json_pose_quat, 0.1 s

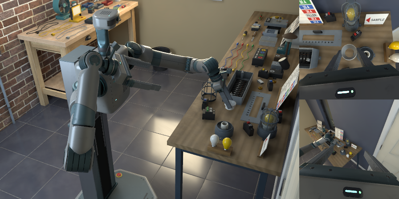R 422 -247 556, 62 65 -43, 62 -75 -23, 128. L 655 298 150, 48 6 -88, 13 -99 -1, 63. Base. Camera 883 -1272 1155, -36 77 -53, 92 40 -4
{"right": {"position": [0.422, -0.247, 0.556], "rotation": [0.271, -0.815, -0.229, -0.457], "gripper": 0.128}, "left": {"position": [0.655, 0.298, 0.150], "rotation": [0.018, -0.967, -0.060, -0.247], "gripper": 0.063}, "base": [0.000, 0.000, 0.000]}

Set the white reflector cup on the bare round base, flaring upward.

{"right": {"rotation": [0.271, -0.815, -0.229, -0.458]}, "left": {"position": [0.656, 0.231, 0.142], "rotation": [0.016, -0.967, -0.060, -0.246], "gripper": 0.057}}
